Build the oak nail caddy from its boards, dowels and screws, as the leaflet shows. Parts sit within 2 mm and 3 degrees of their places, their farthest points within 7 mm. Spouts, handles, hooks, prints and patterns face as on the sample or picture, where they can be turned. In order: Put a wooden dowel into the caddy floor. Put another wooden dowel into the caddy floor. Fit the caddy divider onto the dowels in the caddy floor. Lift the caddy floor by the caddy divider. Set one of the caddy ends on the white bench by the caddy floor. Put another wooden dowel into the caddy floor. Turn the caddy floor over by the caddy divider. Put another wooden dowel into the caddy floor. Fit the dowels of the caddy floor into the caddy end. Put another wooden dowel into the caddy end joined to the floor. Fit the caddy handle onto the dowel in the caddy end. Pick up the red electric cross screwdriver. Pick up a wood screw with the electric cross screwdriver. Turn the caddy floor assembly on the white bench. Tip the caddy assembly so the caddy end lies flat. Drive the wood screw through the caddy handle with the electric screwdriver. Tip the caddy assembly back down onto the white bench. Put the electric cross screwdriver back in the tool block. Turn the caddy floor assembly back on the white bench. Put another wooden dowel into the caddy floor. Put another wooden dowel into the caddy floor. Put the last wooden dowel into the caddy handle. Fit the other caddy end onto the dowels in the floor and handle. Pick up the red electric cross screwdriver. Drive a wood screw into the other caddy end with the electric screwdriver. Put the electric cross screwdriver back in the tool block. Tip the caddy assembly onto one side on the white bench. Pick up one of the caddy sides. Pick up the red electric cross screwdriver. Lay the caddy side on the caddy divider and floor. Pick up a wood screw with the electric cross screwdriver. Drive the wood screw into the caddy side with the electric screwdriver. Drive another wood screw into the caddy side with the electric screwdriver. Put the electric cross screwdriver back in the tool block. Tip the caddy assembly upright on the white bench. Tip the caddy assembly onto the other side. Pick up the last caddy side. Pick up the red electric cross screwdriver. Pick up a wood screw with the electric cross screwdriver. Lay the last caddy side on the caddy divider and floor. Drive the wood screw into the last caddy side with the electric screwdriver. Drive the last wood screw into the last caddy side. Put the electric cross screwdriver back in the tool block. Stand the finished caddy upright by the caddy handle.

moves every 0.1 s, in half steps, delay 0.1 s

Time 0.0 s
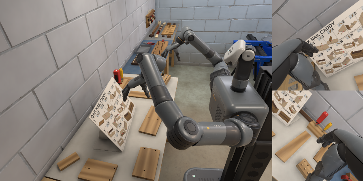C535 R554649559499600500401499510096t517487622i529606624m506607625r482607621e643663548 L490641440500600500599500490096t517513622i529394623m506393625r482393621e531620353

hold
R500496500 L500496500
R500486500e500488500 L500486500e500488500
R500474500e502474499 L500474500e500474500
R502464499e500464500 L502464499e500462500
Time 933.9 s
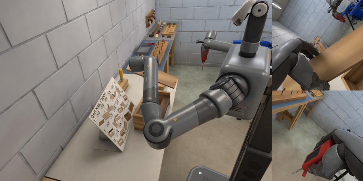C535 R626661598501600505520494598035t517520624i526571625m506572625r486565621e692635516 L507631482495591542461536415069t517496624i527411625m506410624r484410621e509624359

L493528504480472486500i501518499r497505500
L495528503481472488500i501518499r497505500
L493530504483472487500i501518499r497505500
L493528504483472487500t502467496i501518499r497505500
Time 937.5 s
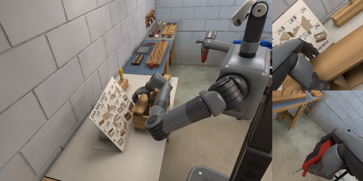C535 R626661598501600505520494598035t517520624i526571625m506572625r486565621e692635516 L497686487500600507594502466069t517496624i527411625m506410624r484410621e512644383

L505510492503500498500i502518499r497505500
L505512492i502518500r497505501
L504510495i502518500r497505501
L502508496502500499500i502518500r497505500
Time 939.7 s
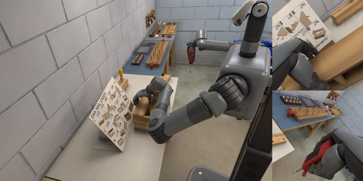C535 R590652574500600506486494599035t517520624i526571625m506572625r486565621e681628530 L498689485501600509594502466069t516496624i527411625m506410624r484410621e513645381

R418476447500478500500e459462544 Li502518499r497505500
R421476448500478500500e452452544 Li502518499r497505500
R420476446498478501500 Lt503467496i502518499r496505500
R418476447498478501500 Li502518499r496505500
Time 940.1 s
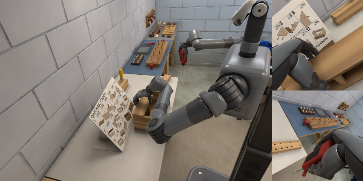C535 R573647562500600506470494595035t517520624i526571625m506572625r486565621e671618540 L497689485501600509594502466069t516496624i527411625m506410624r484410621e513645381

R419476449499478503500 Li502518500r496505500
R419474449499478503500 Li502518500r496505500
R418476447498478501500 Li502518500r496505500
R415476446498478501500i497468488m500480492r499494498 Li502518499r496505500
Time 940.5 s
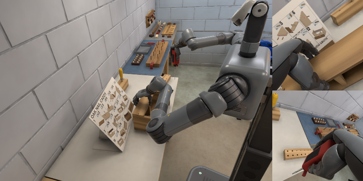C535 R558643553498600506457494590035t517520624i526571625m506572625r486565621e660614545 L498689485501600509594502466069t517496624i527410625m506410624r484410621e513645381

R415476446500478500500 Li502518499r496505500
R418476447501478502500 Li502518499r496505500
R420476446499478503500 Li502518499r496505500
R420476446498478501500 Li502518499r496505500
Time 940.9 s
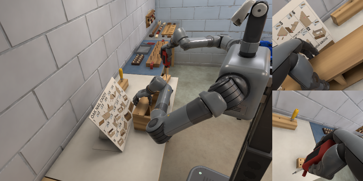C535 R537638540497600505441495581035t517520624i526571625m506572625r486565621e634620550 L497689485501600509594502466069t517496624i527411625m506410624r484410621e513645381

R420476446500478500500 Li502518500r496505501
R420476446501478502500 Li502518500r496505501
R425478450499480503500 Li502518500r496505500
R432486455498482501500 Li502518499r496504500
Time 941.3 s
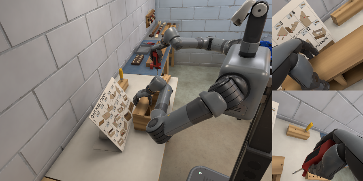C535 R520633528497600504429495570035t517520624i526571625m506572625r486565621e615621547 L497689485501600509594502466069t517496624i527410625m506410624r484410621e513645381

R446498465500484500500 Li502518499r496504500
R465512477501490502500 Li502518499r496504500
R483522487499494503500 Li502518499r496504500
R496528498 Li502518500r496504500
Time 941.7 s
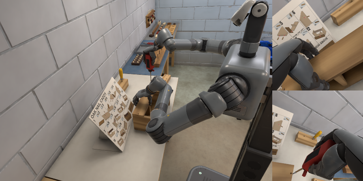C535 R511635523496600504424494564035t517520624i526571625m506572625r486565621e608622545 L497689485501600509594502466069t517496624i527411625m506410624r484410621e513645381

R502526499e511506503 Li502518500r496505500
R502516499 Li502518500r496505500
R500506500 Li502518499r496505500
Li502518499r496505500
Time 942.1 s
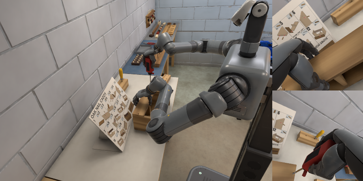C535 R511640523496600504423494564035t517520624i526571625m506572625r486565621e609623545 L497689485501600509594502466069t517496624i527410625m506410624r484410621e513645381

Li502518499r496505500
Li502518499r496505500
Li502518500r496505500
Li502518500r496505500
Li502518500r496505500
Li502518499r496505501
Rr499494498 L502502499500502500500i502518499r496505501
Rr499494498 Li502518499r496505500
Rr499494498 Li502518499r496504500
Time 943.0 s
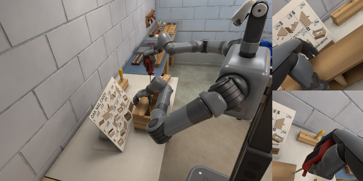C535 R511640523496600504423494564035t517520624i526571625m506572625r486565621e609623545 L498689485501600509594502466069t517496624i527411625m506410624r484410621e513645381

Rr499494499 Li502518500r496504500
Rr499494499 Li502518500r496504500
Rr499494498 Li502518500r496504500
Rr499493498 Li502518499r496504500
Li502518499r496505500
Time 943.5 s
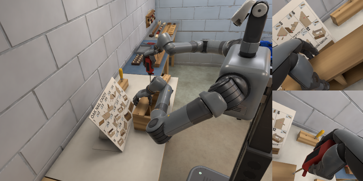C535 R511640523496600504423494564035t517520624i526571625m506572625r486565621e609623545 L498689485501600509594502465069t517496624i527410625m506410624r484410621e513645381

Rr499494498 Li502518499r496505500
R501496502r499494498 Li502518500r496505500
R502496503502502499500r499494498 Li502518500r496505500
R502498503r499494498 Li502518500r496505500
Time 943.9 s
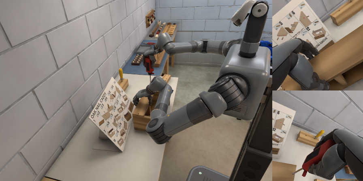C535 R511640523496600504424494564035t517520624i526571625m506572625r486565621e609623545 L498689485501600509594502465069t517496624i527410625m506410624r484410621e513645381

R501502502r499494498 Lt502468496i502518499r496505500
R501506502r499494498 Li502518499r496505500
R500510500r499494499 Li502518499r496505500
R500510500r499494499 Li502518499r496504500
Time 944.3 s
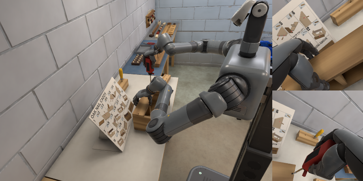C535 R511641524496600505424494565035t517520624i526571625m506572624r486565621e609624545 L498689485501600509594502465069t517496624i527411625m506410624r484410621e513645381

R500514500500500500500r499494499 Li502517500r496504500
Rr499494498 Li502517500r496504500
R498506501r499493498 Li502517500r496505500
R500500500r499493498 Li502518499r496505501
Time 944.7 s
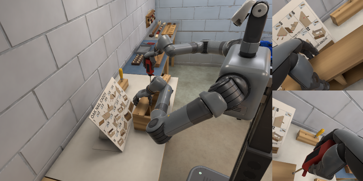C535 R511643524496600505424494565035t517520624i526571625m506571624r486565621e610625545 L498689485501600509594502465069t517496624i527410625m506410624r484410621e513645381

Rr499494498 L502500499i502518499r496505501
R502498499r499494498 Li502518499r496505500
Rr499494498 Li502518500r496504500
Rr499494498 Li502517500r496504500
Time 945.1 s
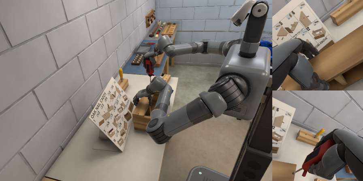C535 R511643524496600505424494565035t517520624i526571625m506571624r486565621e610625545 L498689485501600509594502465069t517496624i527411624m506410624r484410621e513645381

Rr499494498 Li502517500r496504500
Rr499494498 Li502518499r496504500
Rr499494498 Li502518499r496504500
Rr499494498 Li502518499r496504500
R499498498r499494499 Li502518500r496504500
R499500498r499494499 Li502518500r496505500
